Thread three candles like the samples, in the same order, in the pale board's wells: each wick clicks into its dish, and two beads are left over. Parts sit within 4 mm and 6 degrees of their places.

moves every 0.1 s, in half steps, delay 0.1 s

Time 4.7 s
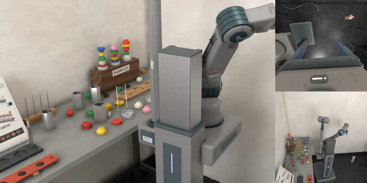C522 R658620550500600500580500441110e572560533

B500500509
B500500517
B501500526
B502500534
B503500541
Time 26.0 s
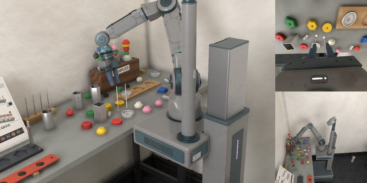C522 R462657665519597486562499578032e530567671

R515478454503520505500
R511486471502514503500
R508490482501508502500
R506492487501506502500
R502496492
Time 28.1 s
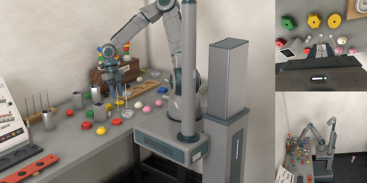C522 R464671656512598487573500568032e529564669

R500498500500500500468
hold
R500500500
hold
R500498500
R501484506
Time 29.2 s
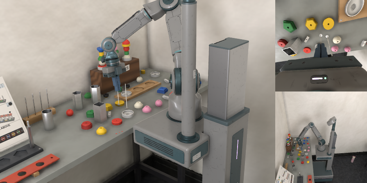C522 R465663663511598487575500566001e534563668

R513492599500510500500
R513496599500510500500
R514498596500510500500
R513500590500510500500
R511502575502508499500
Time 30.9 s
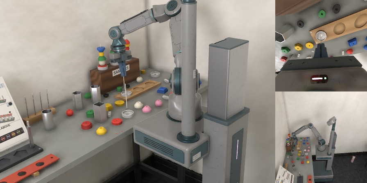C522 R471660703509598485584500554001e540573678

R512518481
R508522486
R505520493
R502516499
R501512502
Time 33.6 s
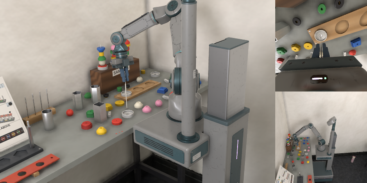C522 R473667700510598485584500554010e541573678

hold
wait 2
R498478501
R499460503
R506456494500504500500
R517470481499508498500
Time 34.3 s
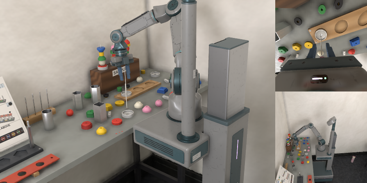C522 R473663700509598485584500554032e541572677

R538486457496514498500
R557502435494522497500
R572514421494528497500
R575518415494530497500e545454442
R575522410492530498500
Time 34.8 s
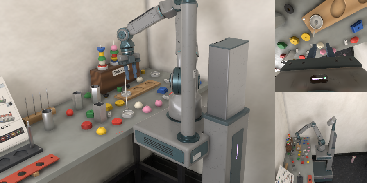C522 R484661688509598481591500540032e550564668

R570522406492532498500
R559524403490534499500
R542524397490536499533
R514526397490538499500
R485526398490538499500
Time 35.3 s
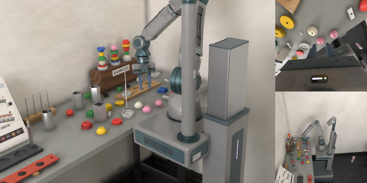C522 R500667663503596472599500512037e559554653

R454526404490538499500
R433526412489536502500
R417524421491534501500
R408522426492530502500
R406520430492530502500
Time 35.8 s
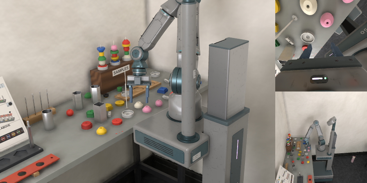C522 R487674639493593465598500479065e548552654

R408518433493528504500
R422516446495524503500
R438512457495518503500
R459508473497512502500
R475504485499508503500
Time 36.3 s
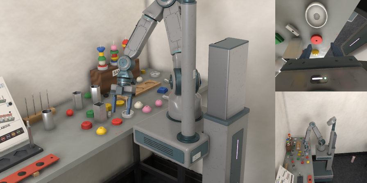C522 R468678625484591463591499458065e529556658

R485502490499504503500
R493502495
R496502498
R499500498500502500500
hold
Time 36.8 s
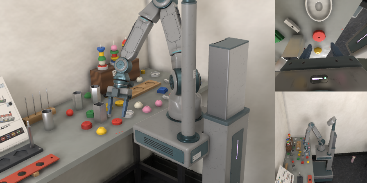C522 R463679621481591463589500454065e525556658

R500500500500500500500
hold
hold
R499516510
R497530515
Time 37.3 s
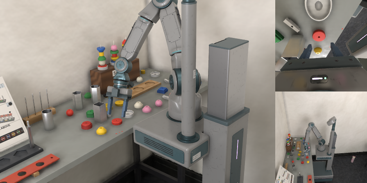C522 R462679621480591463589500453065e525556658

R496536514
R499530505
R500520500
R500512500
hold
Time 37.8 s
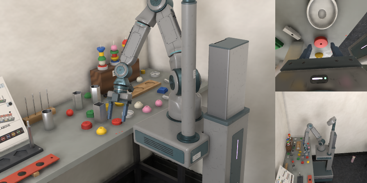C522 R462687624480591462589500454065e520561662

hold
hold
R500498500500500500460
R500500500500500500460
R500500500500500500460
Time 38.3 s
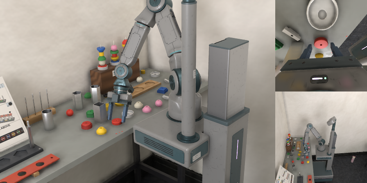C522 R462687624480591463589500453051e519561662

R500500500500500500490
R501490502500500500490
R500472504500502500490
R497452518500506500500
R494434538500512500500
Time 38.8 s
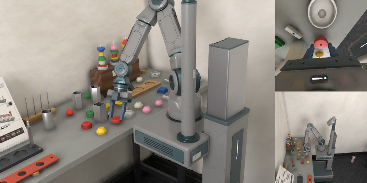C522 R462684624480591463588500453048e521560661

R491430561500518500500
R490434578500524500500
R488446590498526501500
R487456598498530501500
R489462601500530500500
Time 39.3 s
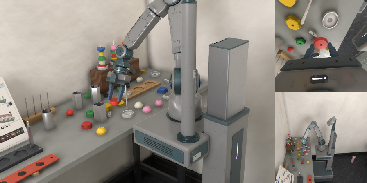C522 R460667643473591467578500437048e537553655

R495464602502528499500
R501464601500526500500
R509464603500524500500
R517466601500520500500
R526466596500514500500
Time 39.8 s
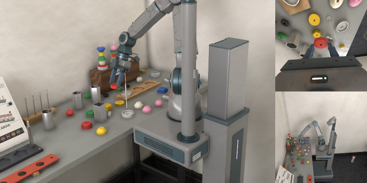C522 R460657669466591474560500420048e543552654

R534466594500510500500
R542464591502508499500
R546466587502506499500
R550468582e524508509
R548472574e520510511
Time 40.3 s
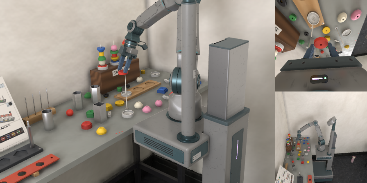C522 R471648693465591477554500416048e550554656

R539478558e515510510
R527484538500500500500e509508508
R517490525e506504506
R512494516
R506496510
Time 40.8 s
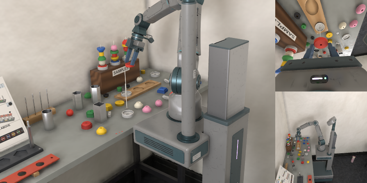C522 R479644704464591477554500416048e554556658

R503498505
hold
hold
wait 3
R489502493
R475504485
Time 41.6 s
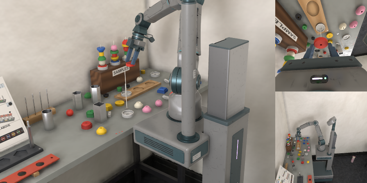C522 R479643705464591477554500416048e554556659

R466506481
R466508481
R474510483
R480512486
R489516493
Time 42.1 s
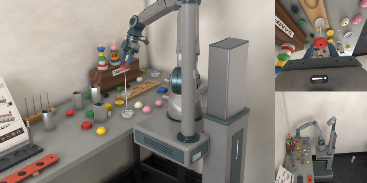C522 R472645701465591477554500416048e551556659

R496520498
R500520500
R500522500
R500538500
R502556499
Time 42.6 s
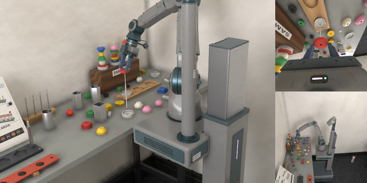C522 R471651700464591477554500416048e550558662

R502576499
R500588500
R499594498
R500588500e499548547
R500570500e503542540
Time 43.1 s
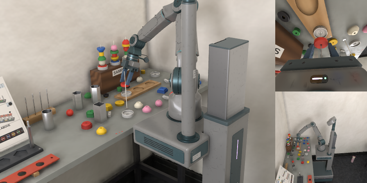C522 R471672700464591477554500416048e550567672

R500550500e500530528
R499528498e496514514
R501512497500500500514e498506504
R500504500
hold
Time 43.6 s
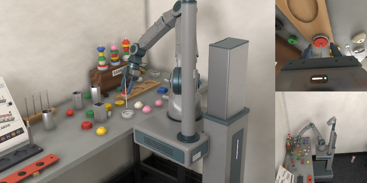C522 R471682700464591477554500416062e549573678

R498500501
R500498500
hold
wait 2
R503482501
R507464505
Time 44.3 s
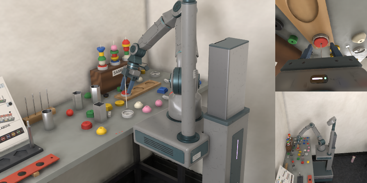C522 R471682700464591477554500416062e549574678

R509458511501502502500
R510464517501506502500
R511476535498516501500
R517488553497526502500
R520498567496532505500
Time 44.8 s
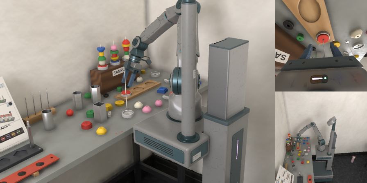C522 R474673706462590480547500412062e552570674

R523500575499534505500
R524500576499536505500e529522513
R524502576499536505490e530524515
R524504576500536507500
R524504576501536506500
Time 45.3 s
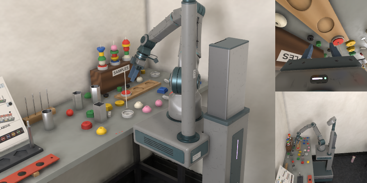C522 R480673725453588491517500402052e559574677

R524504576500536504500
R525502578500536504500e519524512
R524504576501534506500
R523502572501534506500
R520502558502528503500e505514509
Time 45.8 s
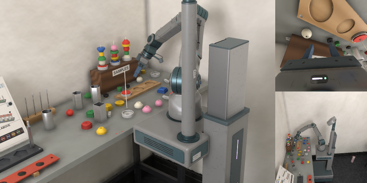C522 R486674743448585506489500401052e563580680

R514502543501520502500e509516508
R511502531501514502500e508514507
R505500520501510502500
R503500512
R501500506501504502500
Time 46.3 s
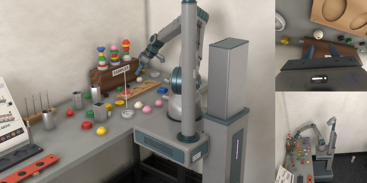C522 R489674754448584515471500404052e564583682

hold
hold
hold
hold
R505526504
R507550508
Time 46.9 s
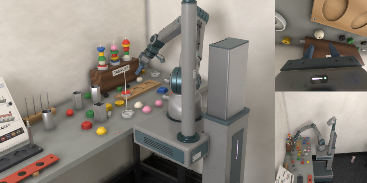C522 R490674755448584517470500405052e564583682

R506560506
R501548502
R499530498
R500514500
hold
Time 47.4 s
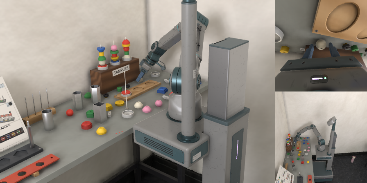C522 R491686756448584516470500405052e565591686

hold
R500500500502500499460
R499500498500500500460
R499500498500500500460
R500500500500500500490
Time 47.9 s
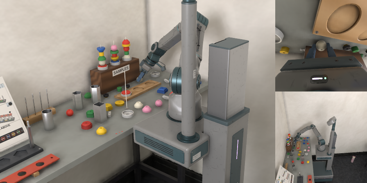C522 R491686756448584517470501405036e565591686

R499490498500498500490
R499472494500496500490
R496450481500490500500
R490432462500482500500
R486428444499472498500
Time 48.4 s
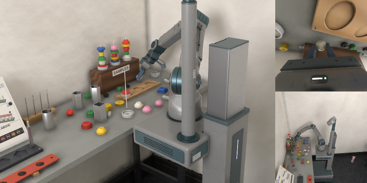C522 R490683755447584516472500404034e565588685

R481430432499466498500
R481438428498464501500
R482446425498464501500
R482450425498464501500
R480450426500462500500
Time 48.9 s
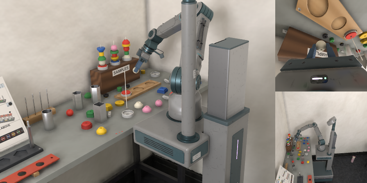C522 R486664737446584500501500400034e569578677

R482452425498462501500
R483452427498462501500
R483452427497464499500
R484452428499464498500
R486458436500468500500
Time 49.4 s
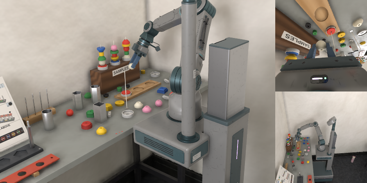C522 R481652718449584482534500406034e570573672

R490468450498476501500
R492476466498484501500
R493484476500488500500
R496490486500492500500
R499496491
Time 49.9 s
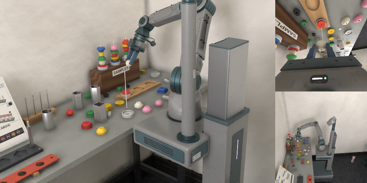C522 R478644706454584472552500414034e569569669

R500498496500498500500
R499498498500498500500
hold
hold
hold
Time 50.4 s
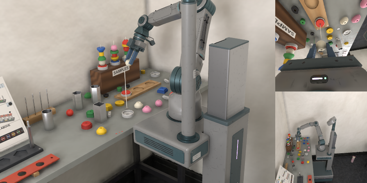C522 R478643705455584471554500416034e569569669

hold
R492504493
R483506487
R476508482
R474508483
R479510487
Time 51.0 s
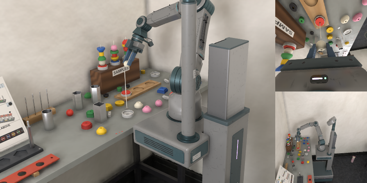C522 R475644703455584471554500416034e568569669

R485512490
R494516494
R499520498
R500522500
R500524500
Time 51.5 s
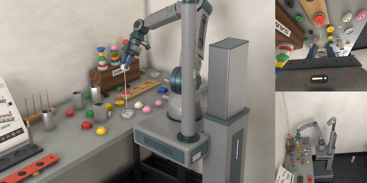C522 R471648700455584471554500416034e566570671

R500534500
R500548500
R500568500
R499580498
R499586498
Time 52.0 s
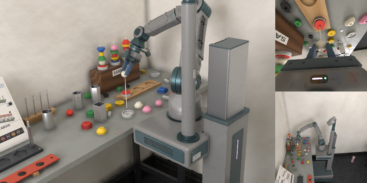C522 R471659701455584471554500416034e565574675

R502580499
R502564499
R500544500
R500524500
R500512500500500500516
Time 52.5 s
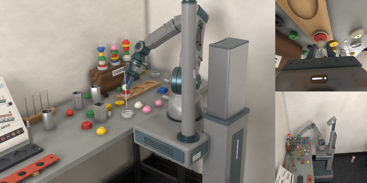C522 R471677701455584471554500416034e563583682

hold
hold
hold
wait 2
R504480502
R507456505
